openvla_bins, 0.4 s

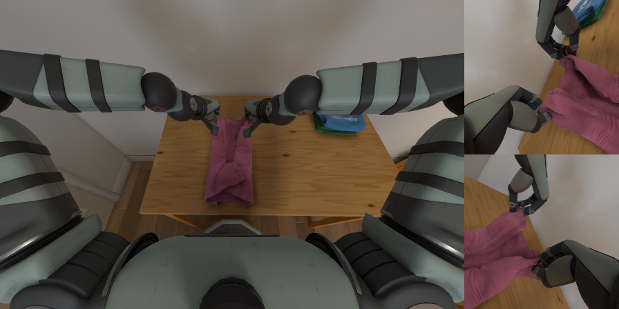R 66 -119 547, 2 35 94, -39 -86 33, 0, tips 15 37 102, 18 51 105, 3 48 104, -11 46 102. L -66 -126 553, -1 35 94, -44 84 -32, 1, tips 14 -36 103, 17 -51 105, 4 -48 105, -11 -43 102. Base. Head 0 60. Camera 563, 0 -50 -87

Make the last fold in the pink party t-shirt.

128 128 129 127 128 128 0 128 128 128 128 128 128 128 128 128 128 128 128 128 127 129 127 128 128 0 128 128 128 128 128 128 128 128 128 128 128 128 100 129 128 128 128
